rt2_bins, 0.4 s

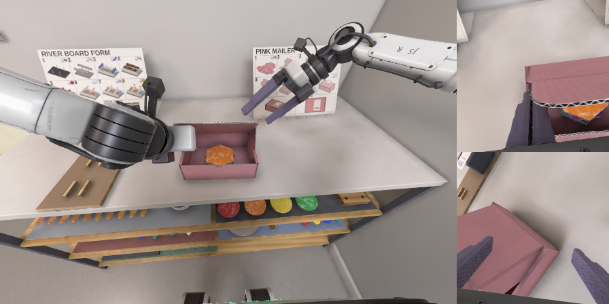R 577 -121 149, 8 65 -76, 43 -71 -56, 126. L 482 115 122, 71 -1 -71, 0 -100 2, 2. Base. Camera 151 -3 421, 70 -3 -72, -4 -100 0

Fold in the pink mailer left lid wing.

0 124 199 111 162 117 155 3 128 128 128 128 128 128 254 128 128 128
